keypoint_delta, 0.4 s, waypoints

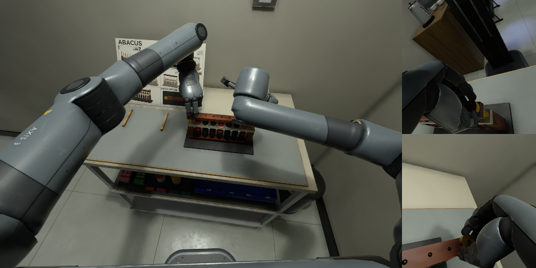R 193 457 436, 0 100 1, 78 -1 63, 17, tips 16 30 123, 25 63 125, 6 64 125, -13 42 57. L -43 455 466, 0 100 1, -34 -1 94, 17, tips 17 -31 124, 25 -64 124, 6 -65 125, -14 -43 56. Camera 635, 0 79 62, 100 0 0

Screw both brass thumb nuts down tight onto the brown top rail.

R501498500498500495500500506t500499500i500501500m500501500r500499501 L502497500494500504503500498t501501500i500499500m500499500r500501501
